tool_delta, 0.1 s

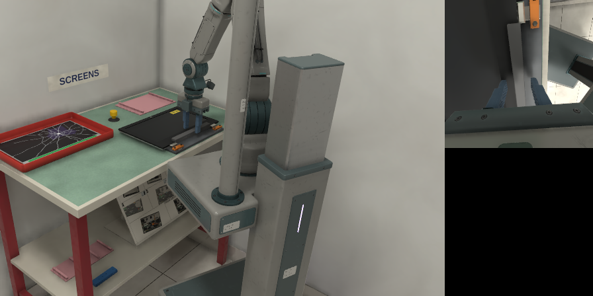R -63 627 1387, -1 100 0, 81 1 -58, 44. Base. Camera 669, 3 45 89, 100 -8 0

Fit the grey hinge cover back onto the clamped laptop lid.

R499500473 B500500500
